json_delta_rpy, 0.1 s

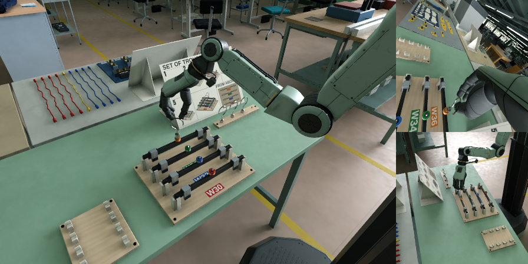R 634 78 208, 0 0 -100, 82 57 0, 14, tips 20 39 149, 27 73 150, 5 72 150, -16 73 145. Base. Camera 177 621 709, 43 -64 -63, -82 -57 2

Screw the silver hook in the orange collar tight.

{"arm": {"position": {"x": -0.7, "y": -0.8, "z": -0.1}, "rotation": {"roll": 0.1, "pitch": -0.1, "yaw": 7.3}}}
